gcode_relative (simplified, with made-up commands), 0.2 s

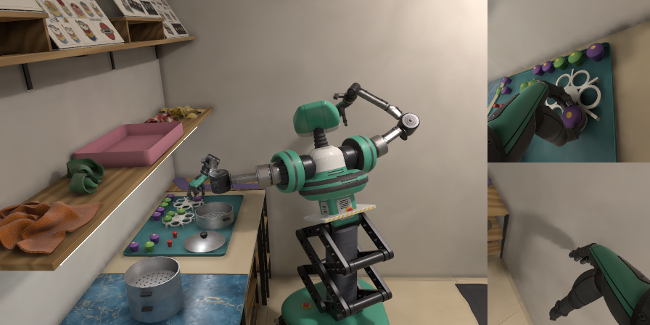R 418 -325 344, 1 0 -100, 100 0 1, 96, tips 15 -12 123, 21 106 124, 4 106 125, -13 107 122, -28 104 102. L 557 513 38, 0 0 -100, 2 -100 0, 38, tips 15 -18 124, 24 -72 126, 6 -71 125, -11 -43 56, -22 -42 51. Base. Camera -1439 1052 885, 88 -36 -31, -41 -91 -8

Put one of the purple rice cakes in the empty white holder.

T2 G91 G1 X-0.3 Y-0.8 Z-1.1 A0.0 B0.0 C0.0 S39.8
T2 M100 (thumb) 0.0 4.1 0.0
T2 M100 (index) -0.1 -3.0 0.0
T2 M100 (middle) 0.0 -3.1 0.0
